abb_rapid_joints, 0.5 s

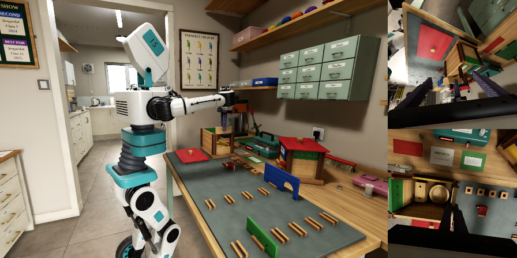R joints 99 27 -89 72 -84 98 66, 555 -170 998, 0 0 -100, -36 -93 0, 8. L joints 126 60 -118 104 141 -54 -47, 479 137 1095, 17 -71 -68, 97 23 0, 128. Torso joints 347. Base. Camera -370 -931 1240, 64 74 -20, 76 -65 0
T_ROB_R: MoveAbsJ [98.9,27.3,-88.7,71.7,-83.9,97.7,65.9], vmax, fine, tool0;
T_ROB_R: g_MoveTo 7.8;
T_ROB_L: MoveAbsJ [126.4,59.6,-117.9,104.2,140.6,-54.1,-47.2], vmax, fine, tool0;
T_ROB_L: g_MoveTo 128.0;
Set_torso [346.6];
Set_base [0.0,0.0,0.0];

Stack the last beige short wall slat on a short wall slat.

T_ROB_R: MoveAbsJ [98.2,27.5,-89.0,72.1,-84.3,96.9,66.1], vmax, fine, tool0;
T_ROB_R: g_MoveTo 0.0;
Set_base [-0.1,0.1,0.0];
